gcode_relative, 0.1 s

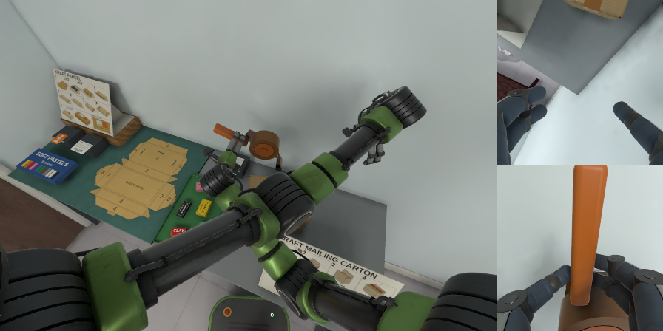R 643 67 446, 96 -27 -2, -7 -33 94, 16, tips 0 -16 145, 12 18 146, -12 16 146. L 583 -348 486, 0 -20 -98, 98 20 -4, 75, tips 0 46 145, 12 -46 147, -12 -45 146. Base. Camera 111 -2 1024, 59 4 -81, 5 -100 0

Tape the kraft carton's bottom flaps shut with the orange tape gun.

T1 G91 G1 X-0.3 Y0.9 Z0.1 A0.0 B0.0 C0.0 S0.7
T2 G91 G1 X-0.4 Y1.0 Z0.4 A0.0 B0.0 C0.0 S74.5
